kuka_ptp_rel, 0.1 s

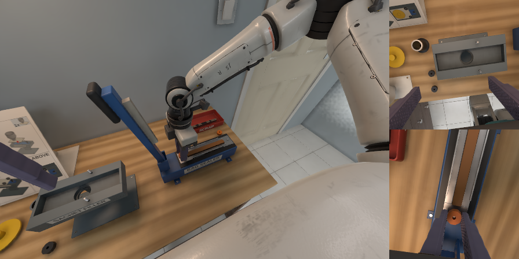R joints 121 23 -130 111 -69 54 158, 406 -96 94, 1 5 -100, -100 -6 -1, 26. L joints 117 61 -88 122 115 -104 65, 340 250 271, 0 0 -100, 0 -100 0, 128. Torso joints 328. Base. Head -24 47. Camera 143 -32 517, 62 -28 -73, -41 -91 0

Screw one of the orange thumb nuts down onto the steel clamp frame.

R: PTP_REL {A1 0.32, A2 -0.09, A3 -0.40, A4 0.21, A5 0.03, A6 -0.53, A7 1.99}
R: GRIP(40.7)
L: PTP_REL {A1 -0.01, A2 -0.10, A3 -0.01, A4 -0.05, A5 0.00, A6 0.00, A7 0.04}
